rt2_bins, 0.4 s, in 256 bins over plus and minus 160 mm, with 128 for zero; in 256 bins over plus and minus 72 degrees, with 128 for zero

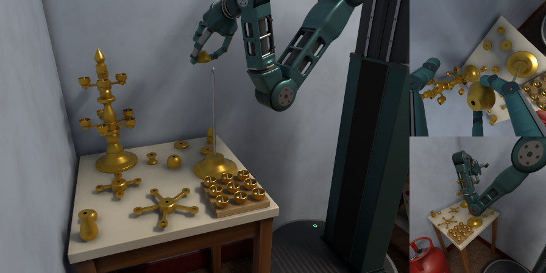R 447 -115 1091, 28 -48 -83, -12 84 -52, 82, tips 0 -77 153, 11 7 155, -50 29 152. Base. Camera 717 812 1252, -24 -88 -41, -96 28 -3

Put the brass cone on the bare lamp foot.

0 121 130 129 128 128 126 139 128 128 128 128 128 128 128 128 128 128 128 128
